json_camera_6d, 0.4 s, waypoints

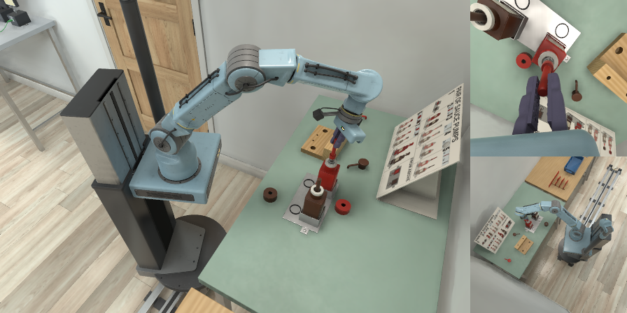R 310 -48 985, -21 73 65, -27 -68 68, 10. Base. Camera 925, -4 -70 -72
{"arm": {"position": [0.310, -0.048, 0.985], "rotation": [-0.941, 0.034, -0.338, -0.269, -0.683, 0.679], "gripper": 0.010}, "base": [0.000, 0.000, 0.000]}

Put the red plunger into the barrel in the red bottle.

{"arm": {"position": [0.311, -0.022, 1.012], "rotation": [-0.941, 0.035, -0.337, -0.268, -0.683, 0.680], "gripper": 0.007}, "base": [0.000, 0.000, 0.000]}
